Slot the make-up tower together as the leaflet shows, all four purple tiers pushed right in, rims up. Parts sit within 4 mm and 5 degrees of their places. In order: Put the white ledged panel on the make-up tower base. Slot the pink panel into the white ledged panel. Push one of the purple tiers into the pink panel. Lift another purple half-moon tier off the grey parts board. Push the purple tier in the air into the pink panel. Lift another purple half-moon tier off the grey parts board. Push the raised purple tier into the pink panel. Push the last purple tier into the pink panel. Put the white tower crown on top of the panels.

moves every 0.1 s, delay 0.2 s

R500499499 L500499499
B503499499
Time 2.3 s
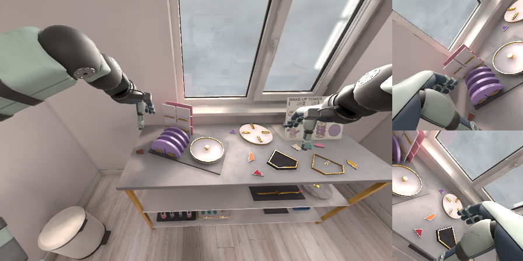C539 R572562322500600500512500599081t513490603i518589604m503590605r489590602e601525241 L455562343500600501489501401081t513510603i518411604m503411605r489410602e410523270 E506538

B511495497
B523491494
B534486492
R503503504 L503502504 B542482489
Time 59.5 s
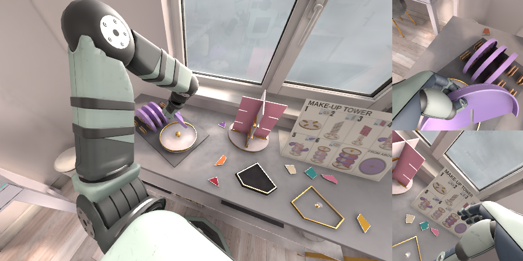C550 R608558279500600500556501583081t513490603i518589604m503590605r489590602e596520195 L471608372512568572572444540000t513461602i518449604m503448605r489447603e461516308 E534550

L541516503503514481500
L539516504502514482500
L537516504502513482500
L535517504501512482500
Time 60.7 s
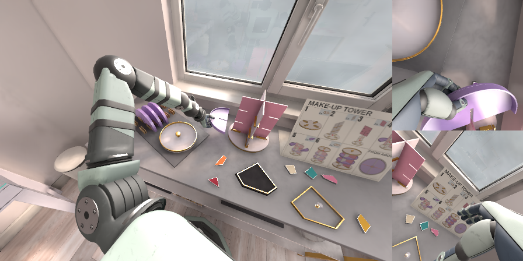C550 R608558279500600500556501583081t513490603i518589604m503590605r489590602e596520194 L522627378585524547522403510000t514461602i518449604m503448605r489447603e447541327 E534550

hold
L501501499
hold
hold
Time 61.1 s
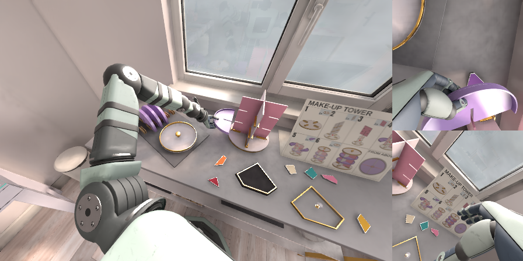C550 R608558279500600500556501583081t513490603i518589604m503590605r489590602e596520194 L527629379589519541516402511000t514461602i518449604m503448605r489446603e448547330 E534550

hold
hold
hold
L500499500
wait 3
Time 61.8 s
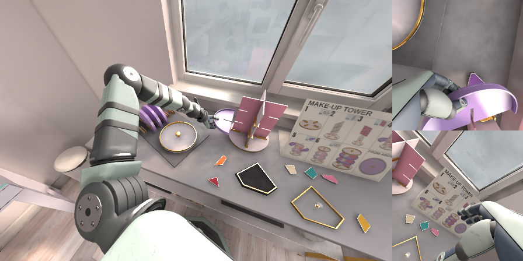C550 R608558279500600500556501583081t513490603i518589604m503590605r489590602e596520194 L527630379589519541516402511000t514461602i518449604m503448605r489446603e448547330 E534550

L499499500501500498500
L499499501502501496500
L499499502502501494500
L500499503502501493500
L503499501502501495500
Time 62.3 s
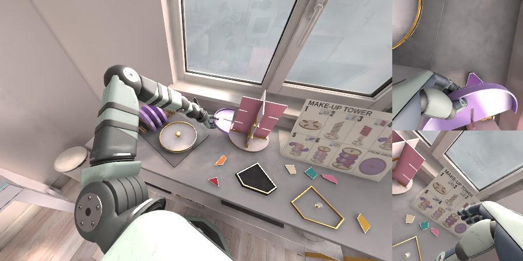C550 R608558279500600500556501583081t513490603i518589604m503590605r489590602e596520194 L527630379589517541514402510000t514461602i518449604m503448605r489446603e447548331 E534550

L507498498501501497500
L512498494
L516499492
L519499491
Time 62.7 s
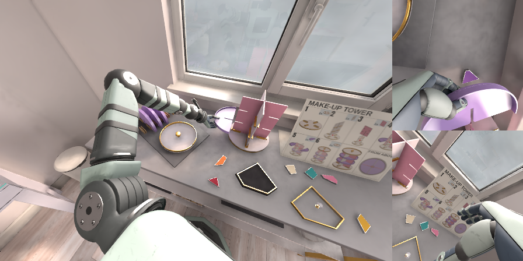C550 R608558279500600500556501583081t513490603i518589604m503590605r489590602e596520194 L528629380591509540507401507000t514461602i518449604m503448605r489446603e446551331 E534550

L520498491
L519499491
L516499492
L513499494
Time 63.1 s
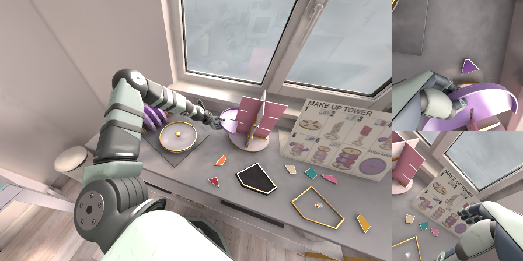C550 R608558279500600500556501583081t513490603i518589604m503590605r489590602e596520194 L536629377591509540506400507000t514461602i518449604m503448605r489446603e451551332 E534550

L510499495
L509498495
L510498495
L512499494
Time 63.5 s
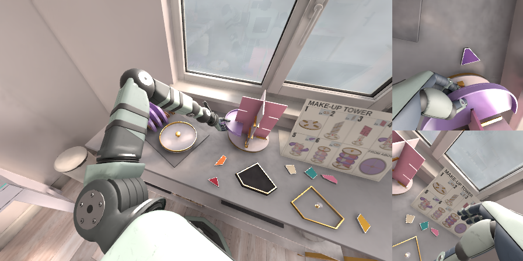C550 R608558279500600500556501583081t513490603i518589604m503590605r489590602e596520194 L543629375591509540506400507000t514461602i518449604m503448605r489446603e456551332 E534550

L513499493
L513499494
L511499495
L508499496
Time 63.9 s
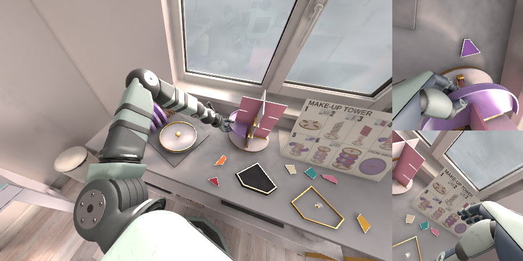C550 R608558279500600500556501583081t513490603i518589604m503590605r489590602e596520194 L548629373591509540506400507000t514461602i518449604m503448605r489446603e460551332 E534550

L506499496
L504499497
L503499498
hold
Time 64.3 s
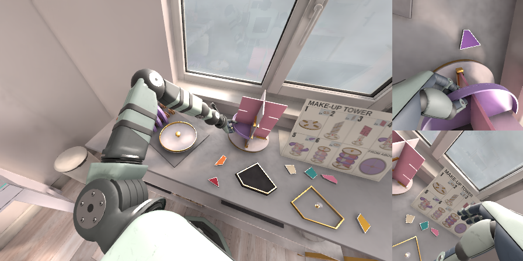C550 R608558279500600500556501583081t513490603i518589604m503590605r489590602e596520194 L552629371591509540506400507000t514461602i518449604m503448605r489446603e463551332 E534550

hold
hold
Lt501497499i500507498m500502500
Lt500499500i500502499m500501500
Lt500500499i500499500m500499500r500499500
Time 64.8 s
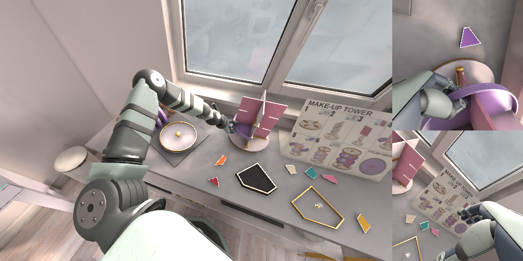C550 R608558279500600500556501583081t513490603i518589604m503590605r489590602e596520194 L553629371591509540506400507000t514461602i518449604m503448605r489446603e464551332 E534550

Lt500500499
Li500499500r500498500
Lt500501500i500499500m500499500r500498500
Lt500503500i500497500m500497500r500497500
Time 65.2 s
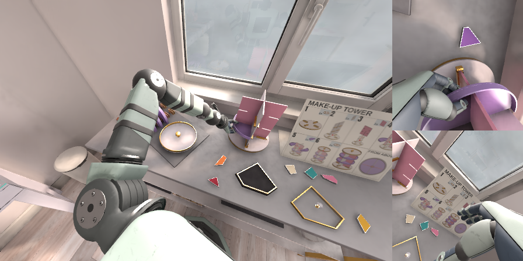C550 R608558279500600500556501583081t513490603i518589604m503590605r489590602e596520194 L553629371591509540506400507002t514462602i518448604m503447606r489446603e464551332 E534550

Lt500511502i500492501m500494500r500494500
L499500499t499516502i500489501m500493499r500494500
Lt499515502i500492501
Lt499510501m500498500r500499499
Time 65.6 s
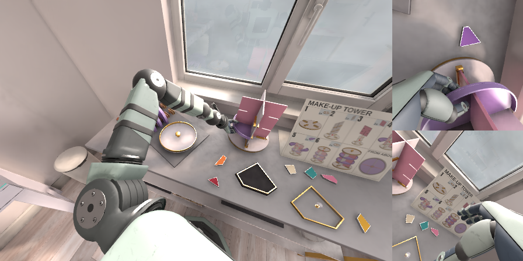C550 R608558279500600500556501583081t513490603i518589604m503590605r489590602e596520194 L553629371591508540506400507013t514468603i518442604m503442606r489441603e464551332 E534550

Li499500500
Lt500503500i499501500
Li500502500
Li500503500
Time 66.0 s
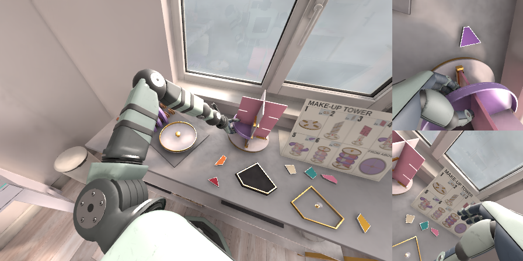C550 R608558279500600500556501583081t513490603i518589604m503590605r489590602e596520194 L553629371591509540506400507030t512481604i517437605m503439605r489439602e464551332 E534550

L499498499i500502500
hold
L498498499
L495499498
L491499496
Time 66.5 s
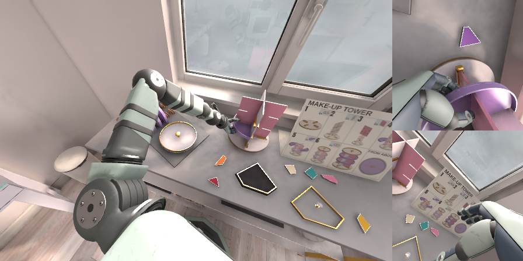C550 R608558279500600500556501583081t513490603i518589604m503590605r489590602e596520194 L553628371591509540506400507030t512482604i517439605m503439605r489439602e464551332 E534550

L487498494
L481497493500500502500
L474496493500500504500
L466495495498500509500
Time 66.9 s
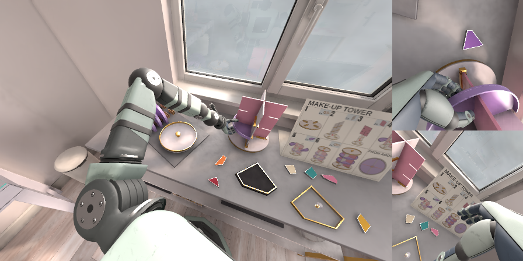C550 R608558279500600500556501583081t513490603i518589604m503590605r489590602e596520194 L550628369591509540506400507030t512482604i517439605m503439605r489439602e461550332 E534550

L460494497497500515500
L454494501495500522500
L450494506494499527500
L448493508493498530500
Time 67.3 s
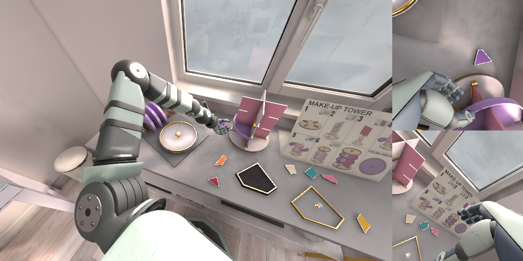C550 R608558279500600500556501583081t513490603i518589604m503590605r489590602e596520194 L536627367589521539519402510030t512482604i517439605m503439605r489439602e454543329 E534550

L447493509492496531500
L447494509493495531500
L448494509493494530500
L448494509493492529500
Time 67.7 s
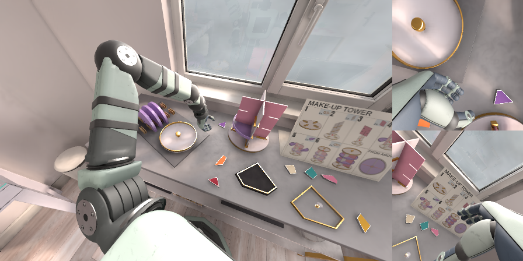C550 R608558279500600500556501583081t513490603i518589604m503590605r489590602e596520194 L517626369575554537551416519030t512482604i517439605m503439605r489439602e456531322 E534550

L449494509494491529500
L449496509495490528500
L450496509496489527500
L451497508498488525500
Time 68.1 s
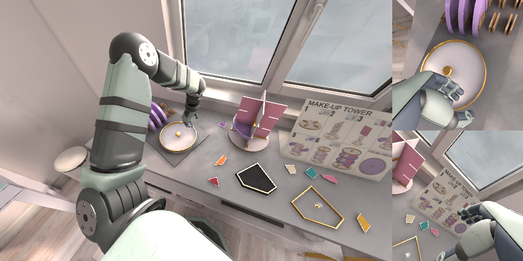C550 R608558279500600500556501583081t513490603i518589604m503590605r489590602e596520195 L490625373536586535581452535030t512482604i517439605m503439605r489439602e468528319 E534550

L452497508499487523500
L454498507500487521500
L456498507501488520500
L458498507502488518500
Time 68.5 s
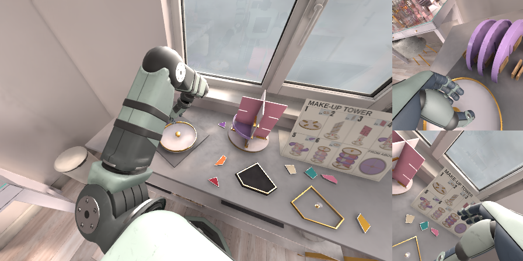C550 R608558279500600500556501583081t513490603i518589604m503590605r489590602e596520194 L468624377497594533585485551030t512482604i517439605m503439605r489439602e481535320 E534550

L459499506503488516500
L459499506505488515500
L459499506505488514500
L463499505505489512500
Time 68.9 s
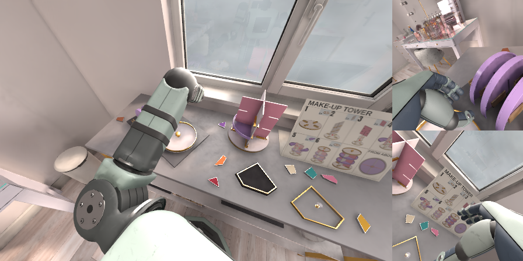C550 R608558279500600500556501583081t513490603i518589604m503590605r489590602e596520194 L449623380466589532575505566030t512482604i517439605m503439605r489439602e487548324 E534550

L468500504505491510500
L477500503504493507500
L485499501503496505500
L493499500502498502500
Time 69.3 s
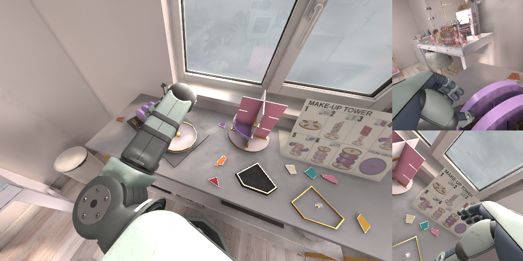C550 R608558279500600500556501583081t513490603i518589604m503590605r489590602e596520194 L434622382448580530563512577030t512482604i517439605m503439605r489439602e486560328 E534550

L497499499
hold
hold
L499500499t500499501m500502500r500501500
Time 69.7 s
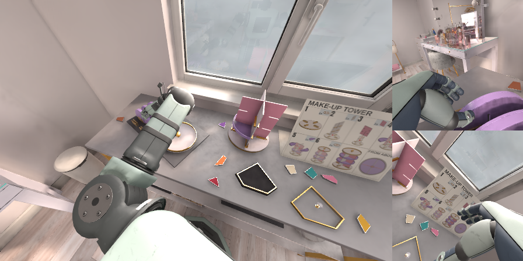C550 R608558279500600500556501583081t513490603i518589604m503590605r489590602e596520194 L429622383441575530558513581030t512482604i517439605m503439605r489439602e485564330 E534550

L498502500t500499500m500501500r500503500
L496504500t501493499i500503500m500502499
L494506501t500498500i500502500m500501500
L491508502t500496500m500502500
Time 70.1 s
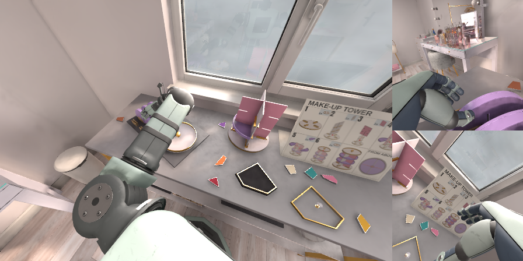C550 R608558279500600500556501583081t513490603i518589604m503590605r489590602e596520194 L428623383442575530558513580028t513481604i517440605m503440605r489440602e485564330 E534550

L490511503t500491498i500504499m500504499
L489512504499500500500t500499500i500500501m500501500
L489512504t500504500m500499500
L490510503e496512503
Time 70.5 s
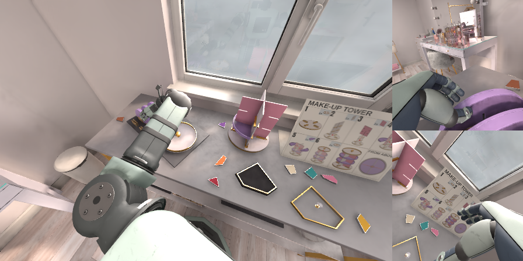C550 R608558279500600500556501583081t513490603i518589604m503590605r489590602e596520194 L425627385442575530558513580018t513474603i517443605m503444605r489442602e482568331 E534550

L493508502t500504501
L496505501i500500499
L497503500
hold
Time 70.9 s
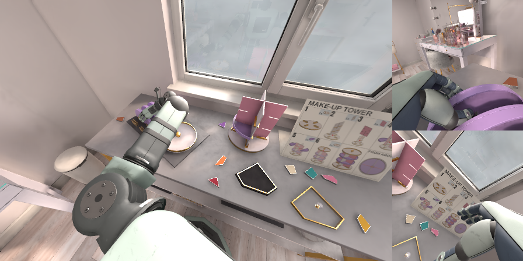C550 R608558279500600500556501583081t513490603i518589604m503590605r489590602e596520194 L421631387441576529558514580025t513479604i517441606m503442605r489442602e480573332 E534550

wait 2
Lt499492500i501503500m500504500r500503501
Lt500489499i501507499m500504501
Lt500488498i501507498r500504500
Lt502487497i500507498m500504500r500504500
